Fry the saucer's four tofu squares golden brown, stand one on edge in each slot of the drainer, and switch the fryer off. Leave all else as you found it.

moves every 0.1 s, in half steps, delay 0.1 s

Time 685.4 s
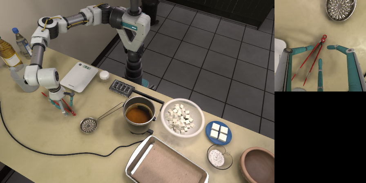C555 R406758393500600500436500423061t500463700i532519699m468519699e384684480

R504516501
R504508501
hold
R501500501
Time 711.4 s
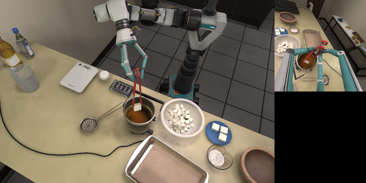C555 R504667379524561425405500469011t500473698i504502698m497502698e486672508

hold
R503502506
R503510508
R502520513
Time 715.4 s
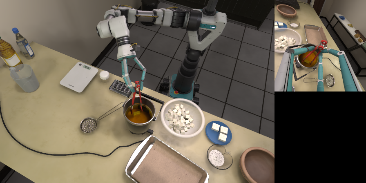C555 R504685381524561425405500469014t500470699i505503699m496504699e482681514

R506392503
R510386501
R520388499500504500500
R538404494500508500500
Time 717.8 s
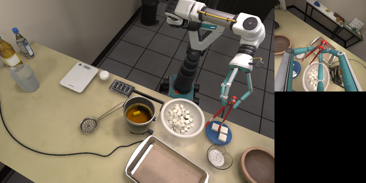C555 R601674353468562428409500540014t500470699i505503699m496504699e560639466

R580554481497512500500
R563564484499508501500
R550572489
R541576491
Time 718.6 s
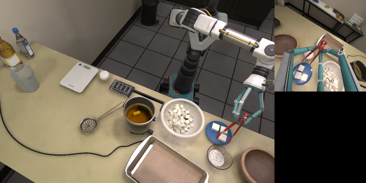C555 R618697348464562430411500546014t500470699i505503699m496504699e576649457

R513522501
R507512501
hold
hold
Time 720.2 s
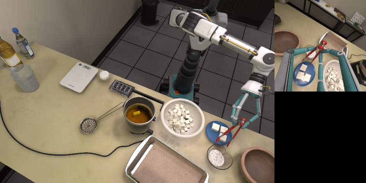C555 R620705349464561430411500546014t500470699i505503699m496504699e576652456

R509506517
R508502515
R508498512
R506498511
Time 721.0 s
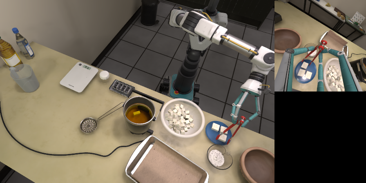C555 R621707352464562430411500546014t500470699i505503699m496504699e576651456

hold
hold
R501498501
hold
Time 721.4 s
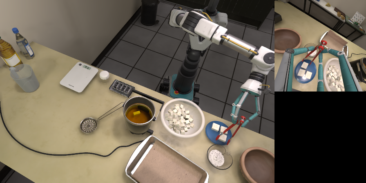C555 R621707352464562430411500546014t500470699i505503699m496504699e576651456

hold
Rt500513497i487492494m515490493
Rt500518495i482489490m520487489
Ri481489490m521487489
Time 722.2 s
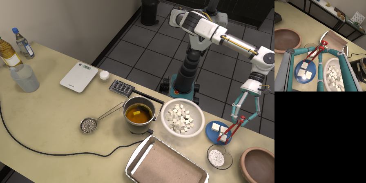C555 R621707352464562430411500546011t500473698i504502698m496503699e575651456

R503476503
R503464503
R503454503
R503444503
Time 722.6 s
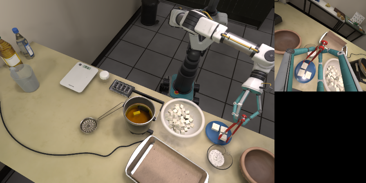C555 R621702352464562430411500546011t500473698i504502698m496503699e576650457

R503440503
R503444503
R503450503
R503462503
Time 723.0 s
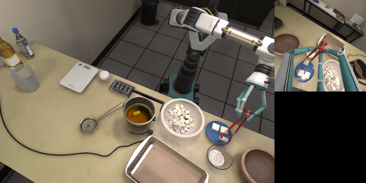C555 R621692352464562430411500546011t500473698i504502698m496503699e577647459

R503474503
hold
R503492503
hold
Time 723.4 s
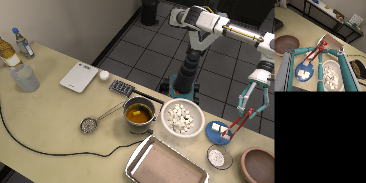C555 R621689352464562430411500546011t500473698i504502698m496503699e577646459

hold
hold
hold
R500488503500502500500
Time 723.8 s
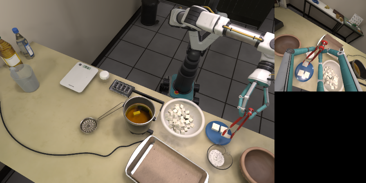C555 R621689352464562430411500546011t500473698i504502698m496503699e577646459

R496478504500506500500
R490458505500510500500
R483442506500514500500
R469426510501518499500
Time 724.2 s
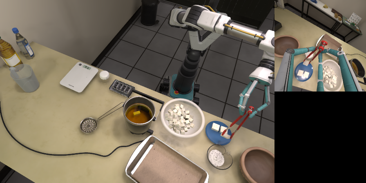C555 R619684352461562432413500550011t500473698i504502698m496503699e580645460

R455420514501522499500
R434418519501524499500
R419424524500526500500
R401436529500526500500
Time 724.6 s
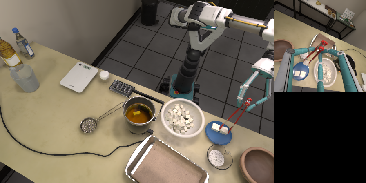C555 R608671355453563438421501561011t500473698i504502698m496503699e581642463

R390448532500524500500
R381454533500524500500
R377458534500524503500e443476521
R377460534500524503500e444478523
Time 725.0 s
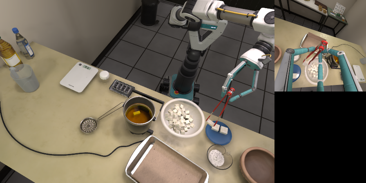C555 R587662360444563446431500572011t500473698i504502698m496503699e571637467

R379460536500524500500
R379460536500524500500
R379462536500524500500
R380466534500524500500
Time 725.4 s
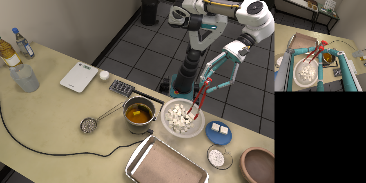C555 R565656367437563454442500581011t500473698i504502698m496503699e561633471

R380470534500524500500
R377478534500526500500
R374482534500526500500
R377490534501524501500
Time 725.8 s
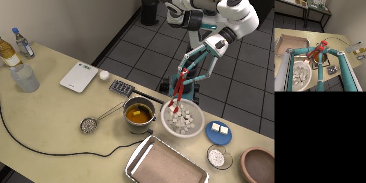C555 R542653373431563464454500589011t500473698i504502698m496503699e552632474

R380496534501524501500
R391506531499522501500
R406518526499518501500
R430532520499514501500
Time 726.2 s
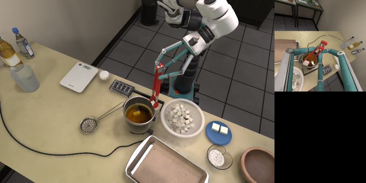C555 R522654378427563474466500594011t500473698i504502698m496503699e543633477

R450540517500510500500
R472544510500506500500
R489542506
R499534504
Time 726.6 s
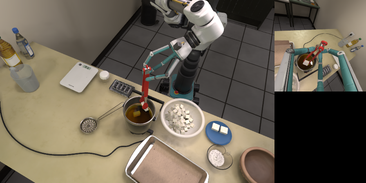C555 R514661380426563477470500596011t500473698i504502698m496503699e536636478

R503524503
R503512503
hold
hold
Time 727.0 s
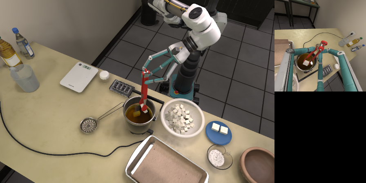C555 R514665380426563477470500596011t500473698i504502698m496503699e534637478

hold
hold
hold
R507496504
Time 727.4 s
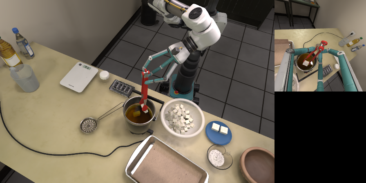C555 R514665380426563477470500596011t500473698i504502698m496503699e534637478

R512496505
R519496506
R526496510
R535496512
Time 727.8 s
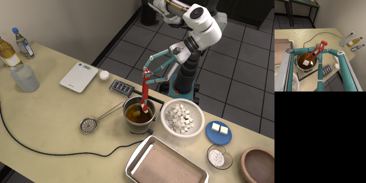C555 R516665381426563477470500596011t500473698i504502698m496503699e535636478

R540498515
R545498516
R546498515
R542498514e515492498
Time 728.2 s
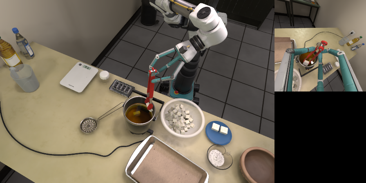C555 R523665383426563477470500595011t500473698i504502698m496503699e537635478

R535498512
R526496510
R517496508
hold
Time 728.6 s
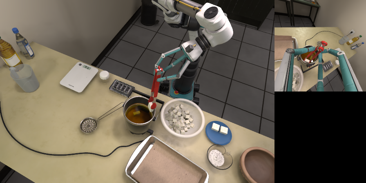C555 R528665384426563477470500596011t500473698i504502698m496503699e539634479

hold
hold
Rt500519495i478488489m524486487
Rt500521494i476486487m526484485
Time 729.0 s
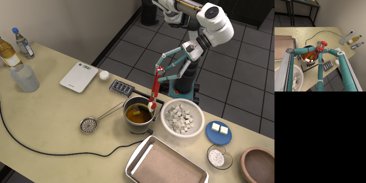C555 R528665385426563477470500596011t500473698i504502698m496503699e539634479

R501496501i475486487m527484485
R497496500
R489498498
R478498494
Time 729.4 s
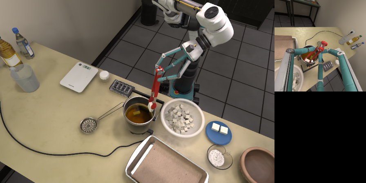C555 R526665384426563477470500596011t500474698i504502698m496503699e539634479

R470500492
R466500490
R468502490500500500500
R473502491
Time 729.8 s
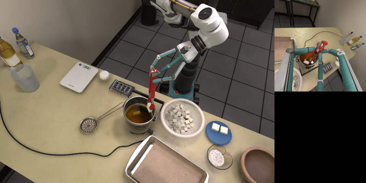C555 R521666382426563477471500596011t500474698i504502698m496503699e536635478

R481502494
R489502498
hold
hold
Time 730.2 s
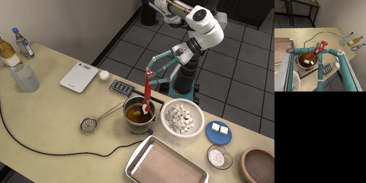C555 R518667381426563477470500596011t500474698i504502698m496503699e535636478

R503496503
hold
hold
R506502503
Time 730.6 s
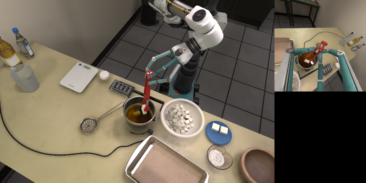C555 R518667381426563477470500596011t500474698i504502698m496503699e535636478

R509508505
R512522505
R513534506
R513550506
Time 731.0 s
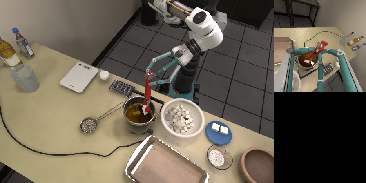C555 R519671381426563477470500596011t500474698i504502698m496503699e534637478

R512562505
R509568505
R506570503
R506564503
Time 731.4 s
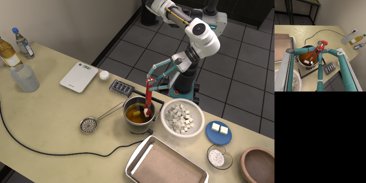C555 R520682382426563477470500596011t500474698i504502698m496503699e531640477

R506556503
R504542504
R503530503
R503516503
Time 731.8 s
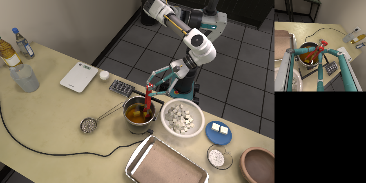C555 R520691382426563477470500596011t500474698i504502698m497503699e529643476

R503510503
hold
hold
hold
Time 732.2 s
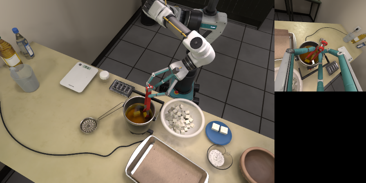C555 R520692382426563477470500596011t500473698i504502698m497503699e528643476

R504498501
hold
hold
hold
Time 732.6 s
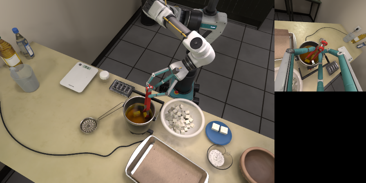C555 R520693382426563477470500596011t500473698i504502698m497503699e528643475

Rt500519495i478487489m524485487
Rt500516496i481489491m521487489
Rt500513497i484491493m518489491
Rt500512497i486492493m516490492
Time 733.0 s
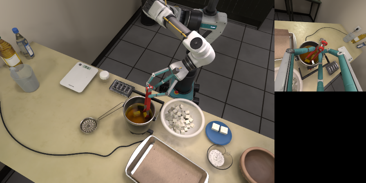C555 R520693382426563477470500596011t500473698i504502698m496503699e528643475

Rt500511498i487492494m515491493
Rt500510498i488493495m514491494
Ri489493495m513492494
Rt500509498i489494495
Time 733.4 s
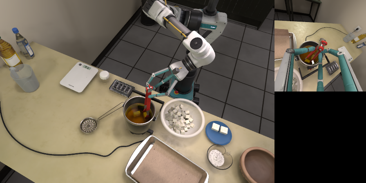C555 R520693382426563477470500596012t500472699i504502698m496503699e528644475

R503492503m512492494
R503488503i490494496
R503478503
R503464503t500509498
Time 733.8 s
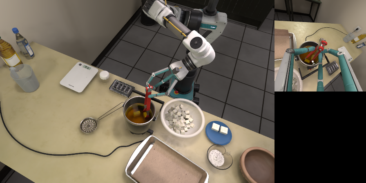C555 R520691382426563477470500596012t500472699i504503698m496503699e528643476

R503444503
R503422503m512493495
R504400504
R506386503
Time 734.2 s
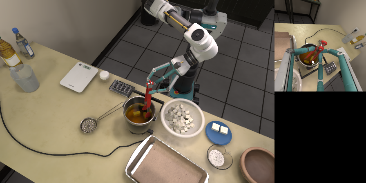C555 R520680382426563477470500596013t500472699i504503699m496504699e531640477

R516386501500498500500
R527392500500494500500
R547414496500486500500
R565436494499482501500e536478505
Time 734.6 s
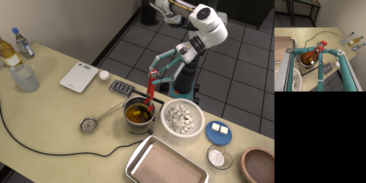C555 R524662381427564475467500595013t500472699i504503699m496504700e538634478

R589468489499474501500e530484503
R608492485499470501500
R621512483500464500500
R629524482500462500500
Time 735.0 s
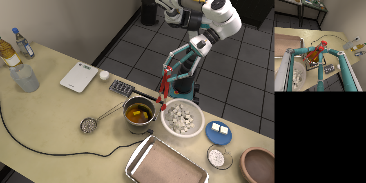C555 R541659378432563463452500588013t500472699i504503699m496504700e543632479

R629528482501462499500
R632530482501460499500
R634530481501460499500
R632530482500460500500
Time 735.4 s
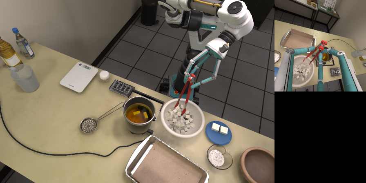C555 R564665373443564449433499574013t500472699i504503699m496504700e547632476

R631530481500462500500
R631530481500462500500
R624534480501464499500e529512477
R615538483501466499500
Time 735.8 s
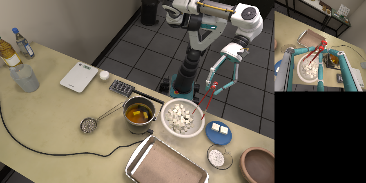C555 R587671369456564437418499557013t500472699i504503699m496504700e552634472

R600548485500474497500
R587558487499480499500
R570568488499486499500
R559574491
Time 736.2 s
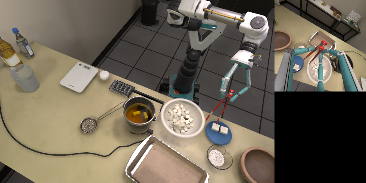C555 R603681365465564432411500546013t500472699i504503699m496504700e557637468

R548578495
R541576497500498500500
R532568497
R525554499
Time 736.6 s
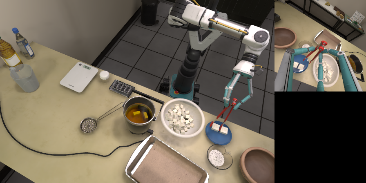C555 R610694364466564431410500544013t500472699i504503699m496504700e561642464

R520540499
R514524499
R507512501
hold
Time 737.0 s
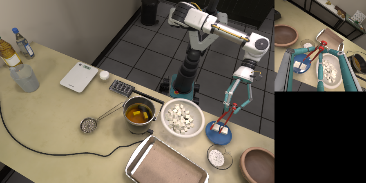C555 R612700364466564431410500544013t500472699i504503699m496504700e562644462

hold
hold
hold
hold
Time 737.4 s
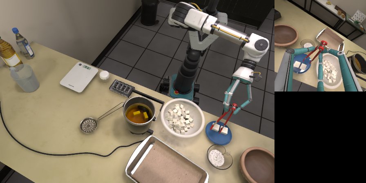C555 R612700364466564431410500544013t500472699i504503699m496504700e562644462

hold
hold
hold
hold
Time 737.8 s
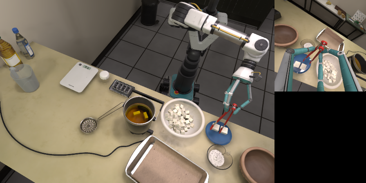C555 R612700364466564431410500544013t500472699i504503699m496504700e562644462

hold
R504500501
R504504501
R504512501
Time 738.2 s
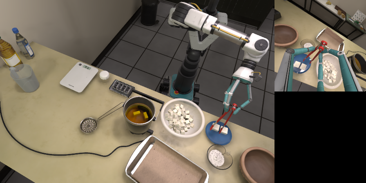C555 R612700363466564431410500544013t500472699i504503699m496504700e562644462

R504518501500502500500
R506520503
R509520505
R509518511
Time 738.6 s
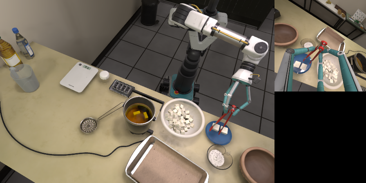C555 R613704364466564432411500545013t500472699i504503699m496504700e563645461

R509514514
R508508515
R509504517
R509500514
